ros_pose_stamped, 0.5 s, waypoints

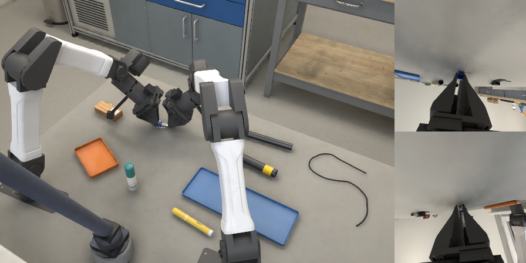R 441 55 13, -18 74 -65, -97 -24 0, 11. L 426 107 17, 15 -66 -73, 97 23 -1, 13. Camera -314 -360 851, 64 28 -71, 39 -92 0
right_pose: {position: {x: 0.4407, y: 0.0547, z: 0.0128}, orientation: {x: -0.716, y: 0.560, z: 0.328, w: 0.257}}
right_gripper: {position: 0.0112}
left_pose: {position: {x: 0.4264, y: 0.1073, z: 0.0172}, orientation: {x: 0.575, y: 0.732, z: -0.231, w: 0.284}}
left_gripper: {position: 0.0127}

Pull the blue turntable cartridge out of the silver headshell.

right_pose: {position: {x: 0.4408, y: 0.0560, z: 0.0128}, orientation: {x: -0.715, y: 0.558, z: 0.331, w: 0.260}}
right_gripper: {position: 0.0000}
left_pose: {position: {x: 0.4270, y: 0.1088, z: 0.0174}, orientation: {x: 0.574, y: 0.733, z: -0.231, w: 0.284}}
left_gripper: {position: 0.0063}
